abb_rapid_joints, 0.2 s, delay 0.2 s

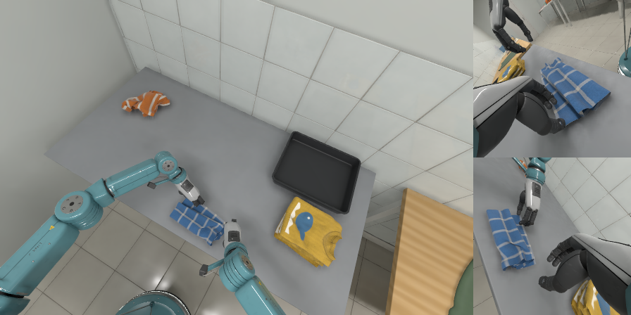R joints 113 49 -94 114 70 -63 47, 562 -154 902, 0 0 -100, 91 42 0, 34, tips 15 22 124, 21 71 125, 4 72 125. L joints 96 11 -83 41 114 -75 -74, 637 58 812, 0 2 -100, 14 99 2, 34, tips 15 -22 124, 21 -71 125, 4 -71 125. Torso joints 171. Base. Camera 449 -173 1692, 45 15 -88, 45 -89 7
T_ROB_R: MoveAbsJ [113.0,49.3,-93.9,114.2,69.7,-62.7,46.5], vmax, fine, tool0;
T_ROB_R: g_MoveTo 34.5;
T_ROB_R: Set_thumb [15.2,22.1,124.2];
T_ROB_R: Set_index [21.1,71.5,125.4];
T_ROB_R: Set_middle [3.9,71.6,125.1];
T_ROB_L: MoveAbsJ [96.5,10.9,-82.6,41.1,114.5,-75.5,-73.6], vmax, fine, tool0;
T_ROB_L: g_MoveTo 33.7;
T_ROB_L: Set_thumb [15.4,-22.5,124.0];
T_ROB_L: Set_index [20.9,-71.3,125.3];
T_ROB_L: Set_middle [4.0,-70.9,125.2];
Set_torso [170.9];
Set_base [0.0,0.0,0.0];

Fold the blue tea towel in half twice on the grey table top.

T_ROB_R: g_MoveTo 34.3;
T_ROB_R: Set_thumb [15.1,21.5,124.3];
T_ROB_R: Set_index [21.2,71.2,125.3];
T_ROB_R: Set_middle [3.9,72.4,125.1];
T_ROB_L: MoveAbsJ [95.6,10.6,-82.5,40.6,113.9,-74.8,-74.2], vmax, fine, tool0;
T_ROB_L: g_MoveTo 34.4;
T_ROB_L: Set_thumb [15.2,-21.5,124.5];
T_ROB_L: Set_middle [4.1,-71.2,125.1];
